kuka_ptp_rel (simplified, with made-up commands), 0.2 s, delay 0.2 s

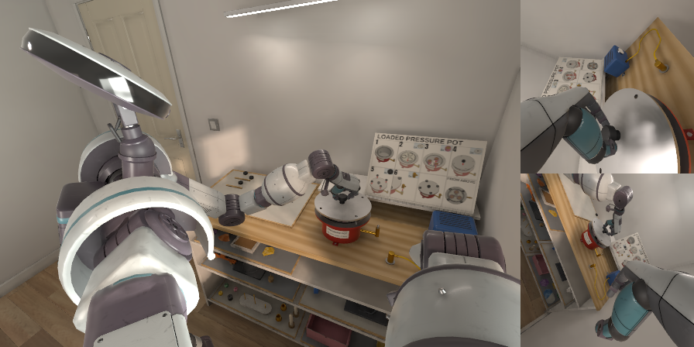R joints 46 103 -36 128 86 -34 -28, 546 -452 1137, 37 -27 -89, 58 81 -1, 34, tips 21 21 153, 21 96 155, 9 54 93. L joints 55 12 -34 102 5 -91 -5, 783 63 1011, 23 42 -88, -87 50 1, 16, tips 22 -32 153, 23 -82 155, 8 -55 79. Torso joints 527. Base. Camera 76 -598 1640, 39 79 -46, 87 -49 -10

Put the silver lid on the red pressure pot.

L: PTP_REL {A1 -0.36, A2 0.03, A3 -0.13, A4 -0.11, A5 -0.21, A6 0.43, A7 0.13}
L: GRIP(0.8)
